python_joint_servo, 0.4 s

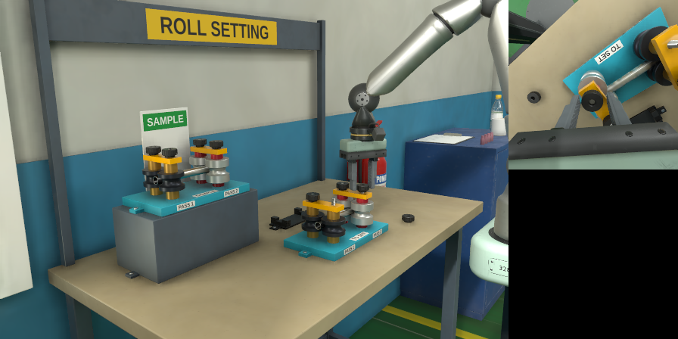R joints 125 14 49 125 -15 46 -126, 98 -380 985, 0 0 -100, 86 -52 0, 42. Torso joints 519. Base. Camera 1135 193 1272, -72 -66 -20, -67 74 -3
arm.servo_j([2.180, 0.250, 0.847, 2.184, -0.265, 0.806, -2.191])
arm.gripper.move(0.042)
torso.move(0.519)
base.move(0.000, 0.000, 0.000)

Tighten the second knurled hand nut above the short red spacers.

arm.servo_j([2.125, 0.240, 0.784, 2.181, -0.240, 0.805, -1.968])
arm.gripper.move(0.000)
